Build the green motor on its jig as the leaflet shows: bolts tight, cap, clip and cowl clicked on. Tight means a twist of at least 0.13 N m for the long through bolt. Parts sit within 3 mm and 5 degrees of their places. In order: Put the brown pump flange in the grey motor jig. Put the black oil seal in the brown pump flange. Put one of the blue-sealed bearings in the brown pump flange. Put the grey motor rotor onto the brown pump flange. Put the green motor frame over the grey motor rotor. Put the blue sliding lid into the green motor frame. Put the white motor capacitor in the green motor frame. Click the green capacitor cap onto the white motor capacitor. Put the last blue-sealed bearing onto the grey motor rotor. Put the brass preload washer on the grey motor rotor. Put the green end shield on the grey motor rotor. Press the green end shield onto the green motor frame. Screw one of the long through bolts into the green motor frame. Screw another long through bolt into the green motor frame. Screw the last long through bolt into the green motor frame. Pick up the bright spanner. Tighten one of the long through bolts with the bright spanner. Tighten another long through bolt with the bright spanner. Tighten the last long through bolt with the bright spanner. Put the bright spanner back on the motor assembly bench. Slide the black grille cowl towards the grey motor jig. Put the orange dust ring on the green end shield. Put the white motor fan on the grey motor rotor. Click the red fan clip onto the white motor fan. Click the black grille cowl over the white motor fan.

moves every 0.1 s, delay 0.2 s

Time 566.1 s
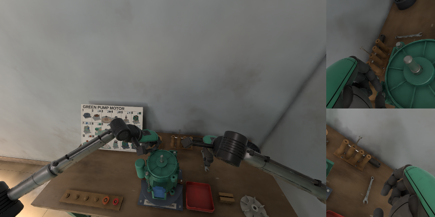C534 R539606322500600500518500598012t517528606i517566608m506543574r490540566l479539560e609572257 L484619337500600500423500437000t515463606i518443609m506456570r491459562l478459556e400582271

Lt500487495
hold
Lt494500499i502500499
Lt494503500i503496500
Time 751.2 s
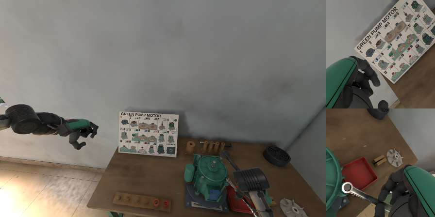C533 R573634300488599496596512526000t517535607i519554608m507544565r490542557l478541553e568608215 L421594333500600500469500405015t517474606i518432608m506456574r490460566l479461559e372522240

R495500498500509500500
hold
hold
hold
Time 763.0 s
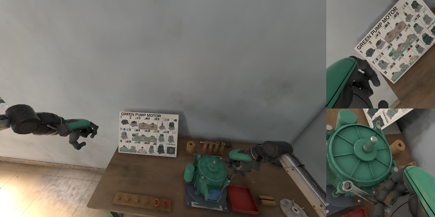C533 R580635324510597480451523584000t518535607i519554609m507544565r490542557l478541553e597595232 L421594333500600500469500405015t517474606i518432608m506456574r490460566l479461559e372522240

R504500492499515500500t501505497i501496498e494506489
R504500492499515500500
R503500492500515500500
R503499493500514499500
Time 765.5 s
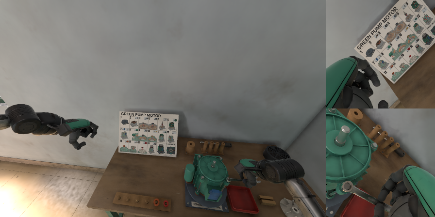C533 R583633315505599484509516598000t518535607i519554609m507544565r490542557l478541552e590600218 L421594333500600500469500405015t517474606i518432608m506456574r490460566l479461559e372521240

R499500500500500500500t500505497i501496497
R499500498500504500500
R500500497500506500500
R500501498500503500500
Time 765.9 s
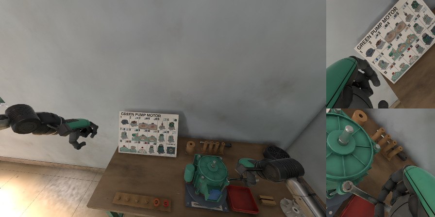C533 R583633316506599484505516599000t518535607i519554609m507544565r490542557l478541553e591600218 L421594333500600500469500405015t517474606i518432608m506456574r490460566l479461559e372521240

R500500501500499500500
hold
hold
R500500500500499500500
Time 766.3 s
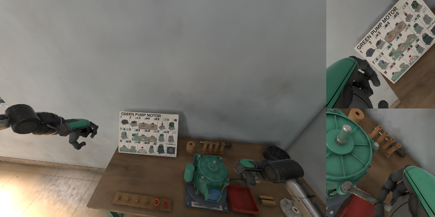C533 R583634315505599484509516598000t517535607i520554608m507544565r490542557l478541552e590600218 L421594333500600500469500405015t517474606i518432608m506456574r490460566l479461559e372521240

hold
hold
hold
R500500500496501503500
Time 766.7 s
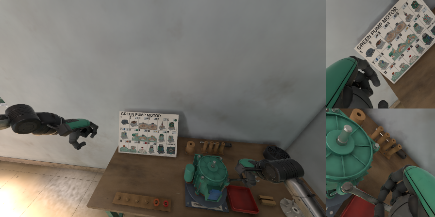C533 R583634315505599484508516598000t517535607i520554608m507544565r490542557l478541553e590600218 L421594333500600500469500405015t517474606i518432608m506456574r490460566l479461559e372521240

R500500500492501505500
R500499500489502504500
R500499500488502502500
R500500500488503501500
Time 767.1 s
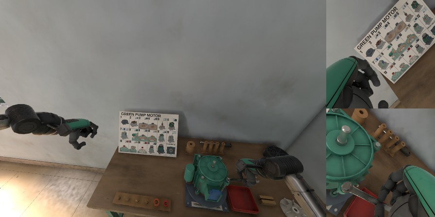C533 R583634315500597475508525596000t518535607i520554608m507544565r490542557l478541553e591600223 L421594333500600500469500405015t517474606i518432608m506456574r490460566l479461559e372521240

R500501500488503502500
R500501500488503502500
R501500500489502502500
R500500500492502501500
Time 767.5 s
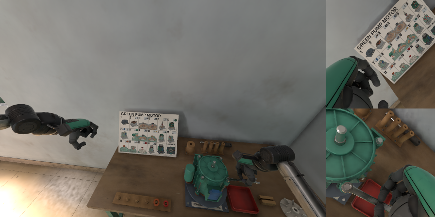C533 R583634314497591459511541590000t518535607i520554607m507544565r490542557l478541553e591599231 L421594333500600500469500405015t517474606i518432608m506456574r490460566l479461559e372521240

R500500499495502501500
R500501499
R500501500500499501500
hold
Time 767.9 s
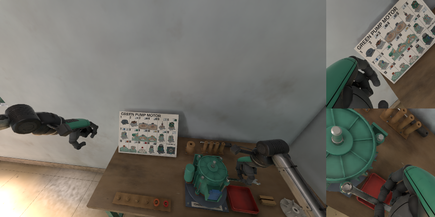C533 R583634314495587452513549586000t518535607i520554607m507544565r490542557l478541553e591599235 L421594333500600500469500405015t517474606i518432608m506456574r490460566l479461559e372521240

R500500500501499500500
Ri500497499
hold
hold
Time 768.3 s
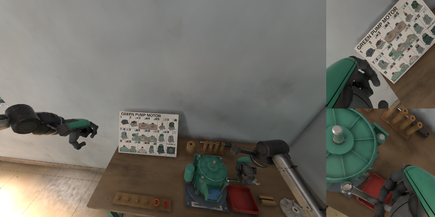C533 R583635314495588452512548587000t517535607i519554608m507544565r490542557l478541553e591599235 L421594333500600500469500405015t517474606i518432608m506456574r490460566l479461559e372521240

R501498498503503498500
R501497497506505496500
R500496496509506495500
R500497496509505494500
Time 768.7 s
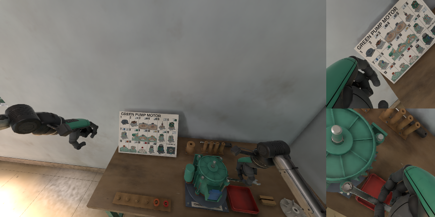C533 R583634313495590456516544588000t517535607i519554608m507544565r490542557l478541553e591599232 L421594333500600500469500405015t517474606i518432608m506456574r490460566l479461559e372521240

R500497496509505494500
R500498497509505495500
R499499497508504496500
R499500498507502496500
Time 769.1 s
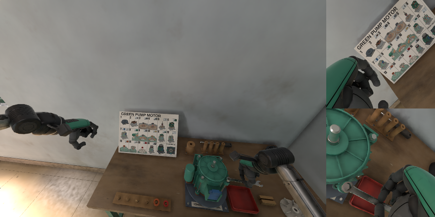C533 R583633313500595468525531592000t517535607i519554608m507544565r490542557l478541552e590600225 L421594333500600500469500405015t517474606i518432608m506456574r490460566l479461559e372521240

R499500500505499497500
R499500501503497499500
R500500501502497500500
R501501501501497500500
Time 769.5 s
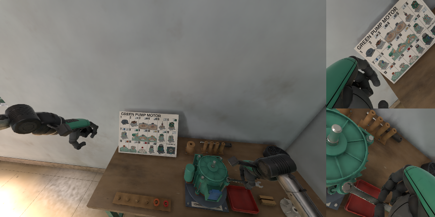C533 R583633313503597476526523594000t517535607i519554608m507544565r490542557l478541552e590600221 L421594333500600500469500405015t517474606i518432608m506456574r490460566l479461559e372521240

R501501500500499500500
R500501500500501500500
hold
hold
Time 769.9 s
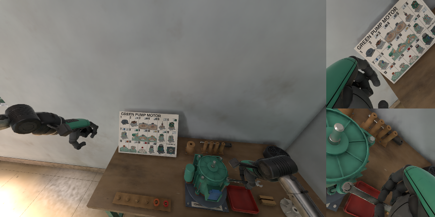C533 R583633313504597476524522594000t517535607i519554608m507544565r490542557l478541553e590600220 L421594333500600500469500405015t517474606i518432608m506456574r490460566l479461559e372521240

hold
R499498499496502498500
R499496499492504496500
R498495499490505495500
R498495500491504494500
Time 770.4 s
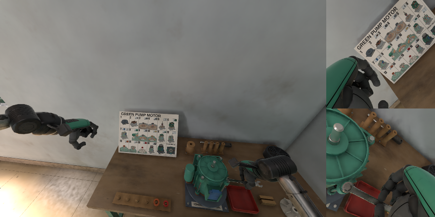C533 R583633313504597475526523594000t517535607i519554608m507544565r490542557l478541552e590600221 L421594333500600500469500405015t517474606i518432608m506456574r490460566l479461559e372521240

R497495500493502491500
R496494500496501489500
R496495500498500490500
R496497500498500493500t502506496i500498499
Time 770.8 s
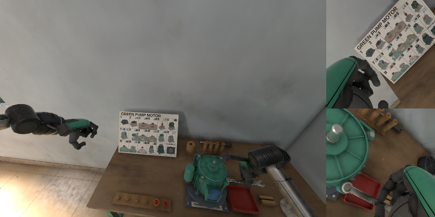C533 R582631312513592463534531589000t517535607i519554608m507544565r490542557l478541553e590600230 L421594333500600500469500405015t517474606i518432608m506456574r490460566l479461559e372521240

R497500500
R499501501
hold
R500500500
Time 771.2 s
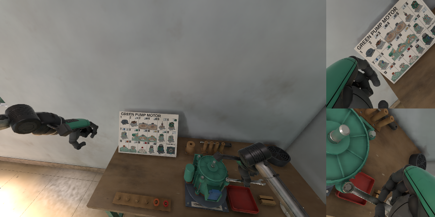C533 R582630312520590461537530588000t517535607i519555608m507544565r490542557l478541553e590600232 L421594333500600500469500405015t517474606i518432608m506456574r490460566l479461559e372521240

hold
R501500500
R502501500501500501500
R502502500501500503500
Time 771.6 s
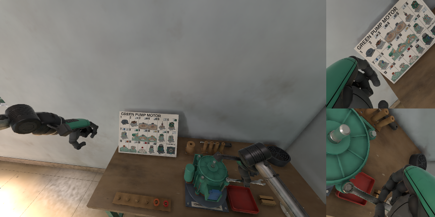C533 R582630312520590461536530588000t518535606i519555608m507544565r490542557l478541553e590600232 L421594333500600500469500405015t517474606i518432608m506456574r490460566l479461559e372521240

R502503499501500506500
R502504499502500509500
R502506499502500510500
R502505500502500510500
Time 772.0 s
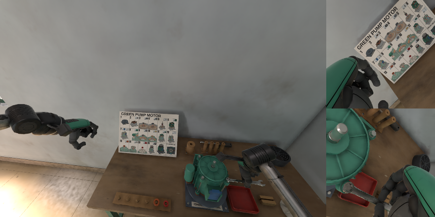C533 R583632312515591462535531588000t518535606i519555608m507544565r490542557l478541552e591600230 L421594333500600500469500405015t517474606i518432608m506456574r490460566l479461559e372521240

R502505500502500509500
R502503500502500507500
R501502500501500505500
R500501500501500503500
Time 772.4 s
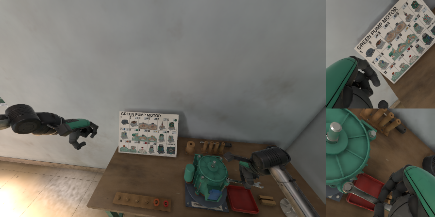C533 R583634312502594465530533589000t518535606i519555608m507544565r490542557l478541553e590601226 L421594333500600500469500405015t517474606i518432608m506456574r490460566l479461559e372521240

R500501500t500505497i501496498
hold
hold
hold
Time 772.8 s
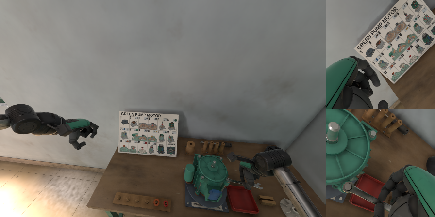C533 R583635312499594465529533590000t518535606i519555608m507544565r490542557l478541553e589601226 L421594333500600500469500405015t517474606i518432608m506456574r490460566l479461559e372521240

R500499497500506501500
R499499494500512501500
R498500492500515500500
R498500492500515499500
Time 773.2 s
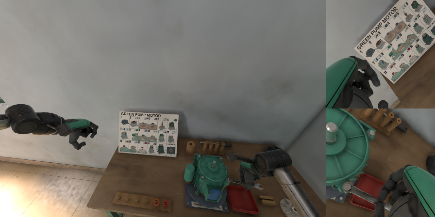C533 R583634311497594466533533588000t518535606i519555608m507544565r490542557l478541552e589601225 L421594333500600500469500405015t517474606i518432608m506456574r490460566l479461559e372521240

R498500492500515500500
R497500493500515500500
R497500493499515500500
R496500493499515500500
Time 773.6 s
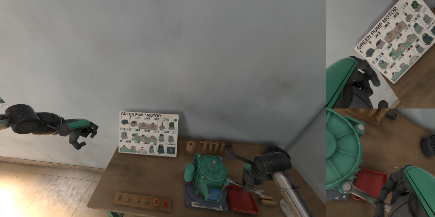C533 R581634307489594468553533578000t518535606i519555608m507544565r490542557l478541553e584603223 L421594333500600500469500405015t517474606i518432608m506456574r490460566l479461559e372521240

R496500493500515500500
R496500493500514500500
R497500496500509500500
hold
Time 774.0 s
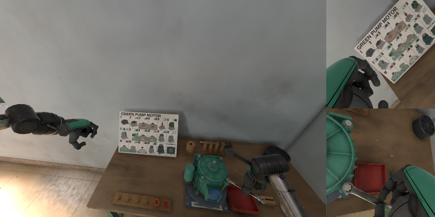C533 R579635305482594470568533566000t518535606i519555608m507544565r490542557l478541553e580605222 L421594333500600500469500405015t517474606i518432608m506456574r490460566l479461559e372521240

R500500500
R500499500499500500500
hold
hold
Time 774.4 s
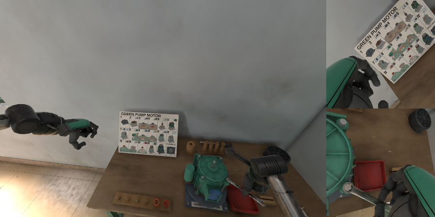C533 R579635304481594471570534563000t518535606i519555608m507544565r490542557l478541553e579605222 L421594333500600500469500405015t517474606i518432608m506456574r490460566l479461559e372521240

hold
R498500498500506500500
R496500495500512500500
R495500494500515500500
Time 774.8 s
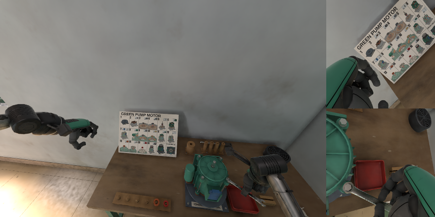C533 R579634304481594470570534563000t518535606i519555608m507544565r490542557l478541553e579605222 L421594333500600500469500405015t517474606i518432608m506456574r490460566l479461559e372521240

R494500494500515500500
R494500495500515500500
R494500495500515500500
R493500495500515500500
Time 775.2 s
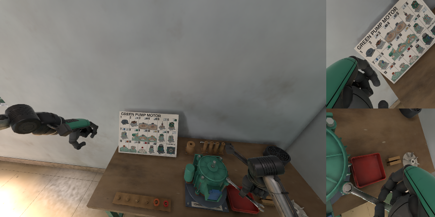C533 R576634302475594476583534545000t518535606i519555608m507544565r490542557l478541553e574607222 L421594333500600500469500405015t517474606i518432608m506456574r490460566l479461559e372521240

R493500495499515500500
R493500496499515500500
R493500497500514500500e470504504
R495500498500509500500e469504503
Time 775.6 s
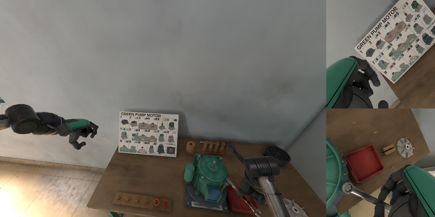C533 R574634300470594481590534527000t518535606i519555608m507544565r490542557l478541553e568608222 L421594333500600500469500405015t517474606i518432608m506456574r490460566l479461559e372521240

Re482502502
hold
hold
hold
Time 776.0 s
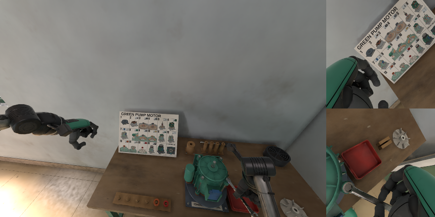C533 R572635300469594484592534519000t517535606i519555608m507544565r490542557l478541553e561609223 L421594333500600500469500405015t517474606i518432608m506456574r490460566l479461559e373522240

hold
R497500499500505500500e486501502
R494500498500511500500e470501504
R492500498500514500500e463500506
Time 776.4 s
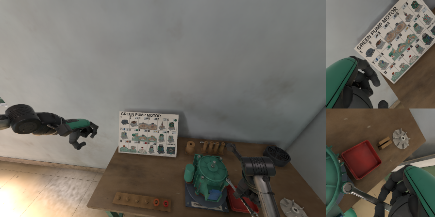C533 R572635300469594485592534518000t517535606i519555608m507544565r490542557l478541553e559610223 L421594333500600500469500405015t517474606i518432608m506456574r490460566l479461559e372522240

R493500498500513499500e467498506
R495500499500509499500
hold
hold
